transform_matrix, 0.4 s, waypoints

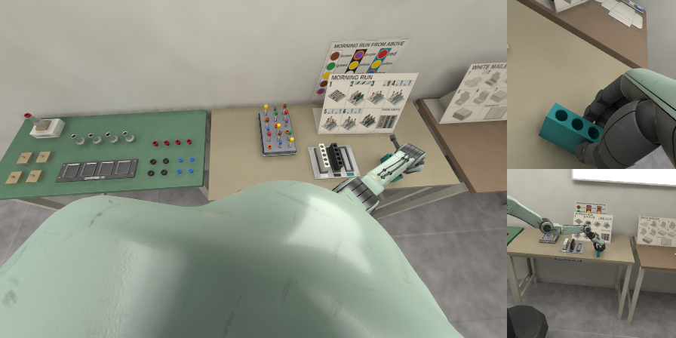R 743 -411 49, 15 8 -99, 50 -86 0, 19, tips 20 36 148, 31 74 149, 8 74 150, -14 48 76. Base. Camera 86 27 853, 39 19 -90, 44 -90 0
matrix: 0.851 0.505 0.146 0.743 0.498 -0.863 0.084 -0.411 0.168 0.001 -0.986 0.049; gripper: 0.019; thumb: 0.020 0.036 0.148; index: 0.031 0.074 0.149; middle: 0.008 0.074 0.150; ring: -0.014 0.048 0.076
base: 0.000 0.000 0.000

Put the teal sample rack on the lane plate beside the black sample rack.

matrix: 0.851 0.504 0.147 0.740 0.497 -0.863 0.084 -0.395 0.169 0.002 -0.986 0.099; gripper: 0.003; thumb: 0.023 0.066 0.137; index: 0.029 0.060 0.145; middle: 0.007 0.058 0.143; ring: -0.014 0.050 0.071
